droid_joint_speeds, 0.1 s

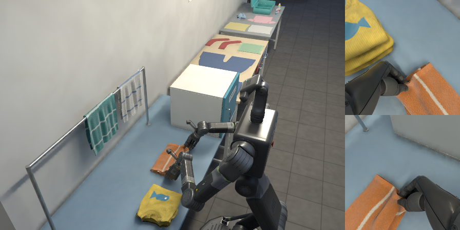R joints 10 35 -28 103 19 -71 122, 462 -234 46, 38 57 -73, 28 -82 -50, 0, tips 15 43 125, 22 53 127, 1 51 125, -12 47 122, -28 49 110. L joints 33 20 -65 95 12 -82 154, 460 29 46, 39 -57 -73, -26 -82 50, 0, tips 15 -39 126, 21 -54 127, 2 -50 126, -13 -47 122, -28 -50 110. Torso joints 392. Base. Camera -133 1226 1439, 35 -74 -58, -91 -42 -2

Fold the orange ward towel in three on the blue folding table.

[0.00, 0.00, 0.00, 0.00, 0.00, 0.00, 0.00, 1.00, -0.029, -0.176, 0.114, 0.013, 0.130, 0.061, -0.010, 0.070, 0.030, -0.005, 0.045, 0.000, -0.005, 0.040, 0.000, 0.00, 0.00, 0.00, 0.00, 0.00, 0.00, 0.00, 1.00, -0.026, 0.188, 0.115, 0.011, -0.122, 0.054, -0.012, -0.087, 0.030, 0.000, -0.041, 0.000, -0.005, -0.040, 0.000, 0.000, 0.000, 0.000, 0.00]
